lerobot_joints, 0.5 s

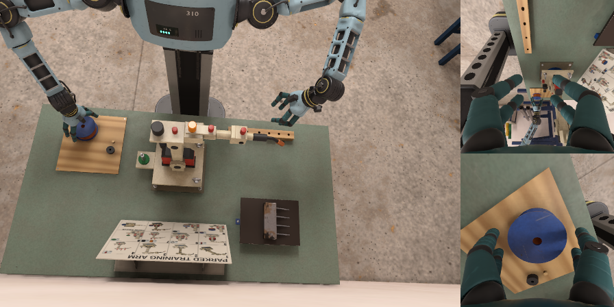R joints 53 81 -110 104 -119 39 69, 274 -411 55, -1 0 -100, -87 49 0, 112, tips 18 -66 131, 19 66 131, -19 66 131, -19 -66 131. L joints 45 117 -70 127 -52 60 -5, 276 352 320, 0 -50 -86, 100 0 0, 44, tips 18 31 131, 19 -30 131, -19 -31 131, -19 30 131. Torso joints 813. Base. Camera 797 96 1325, -33 9 -94, -5 99 11
{"right_j1.pos": 53.0, "right_j2.pos": 80.7, "right_j3.pos": -110.4, "right_j4.pos": 104.3, "right_j5.pos": -119.0, "right_j6.pos": 38.6, "right_j7.pos": 68.6, "right_grip.pos": 100, "right_thumb_x.pos": 18.4, "right_thumb_y.pos": -66.0, "right_thumb_z.pos": 131.1, "right_index_x.pos": 18.6, "right_index_y.pos": 66.1, "right_index_z.pos": 131.2, "right_middle_x.pos": -18.6, "right_middle_y.pos": 65.9, "right_middle_z.pos": 130.9, "right_ring_x.pos": -18.6, "right_ring_y.pos": -66.2, "right_ring_z.pos": 131.2, "left_j1.pos": 45.2, "left_j2.pos": 117.2, "left_j3.pos": -69.8, "left_j4.pos": 126.7, "left_j5.pos": -52.0, "left_j6.pos": 60.1, "left_j7.pos": -5.1, "left_grip.pos": 40, "left_thumb_x.pos": 18.4, "left_thumb_y.pos": 30.6, "left_thumb_z.pos": 130.8, "left_index_x.pos": 18.6, "left_index_y.pos": -30.0, "left_index_z.pos": 130.8, "left_middle_x.pos": -18.6, "left_middle_y.pos": -30.5, "left_middle_z.pos": 130.5, "left_ring_x.pos": -18.6, "left_ring_y.pos": 30.1, "left_ring_z.pos": 130.6, "t1.pos": 812.9, "forward.pos": 0.0, "left.pos": 0.0, "turn_left.pos": 0.0}

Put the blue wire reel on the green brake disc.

{"right_j1.pos": 55.4, "right_j2.pos": 77.9, "right_j3.pos": -115.3, "right_j4.pos": 101.4, "right_j5.pos": -119.8, "right_j6.pos": 35.6, "right_j7.pos": 70.6, "right_grip.pos": 87, "right_thumb_x.pos": 18.4, "right_thumb_y.pos": -55.9, "right_thumb_z.pos": 131.3, "right_index_x.pos": 18.6, "right_index_y.pos": 57.1, "right_index_z.pos": 131.4, "right_middle_x.pos": -18.6, "right_middle_y.pos": 54.9, "right_middle_z.pos": 131.1, "right_ring_x.pos": -18.6, "right_ring_y.pos": -57.3, "right_ring_z.pos": 131.3, "left_j1.pos": 45.2, "left_j2.pos": 117.2, "left_j3.pos": -69.8, "left_j4.pos": 126.7, "left_j5.pos": -52.0, "left_j6.pos": 60.1, "left_j7.pos": -5.2, "left_grip.pos": 40, "left_thumb_x.pos": 18.4, "left_thumb_y.pos": 30.4, "left_thumb_z.pos": 130.7, "left_index_x.pos": 18.6, "left_index_y.pos": -30.4, "left_index_z.pos": 130.8, "left_middle_x.pos": -18.6, "left_middle_y.pos": -30.8, "left_middle_z.pos": 130.6, "left_ring_x.pos": -18.6, "left_ring_y.pos": 30.4, "left_ring_z.pos": 130.6, "t1.pos": 813.1, "forward.pos": 0.0, "left.pos": 0.0, "turn_left.pos": 0.0}
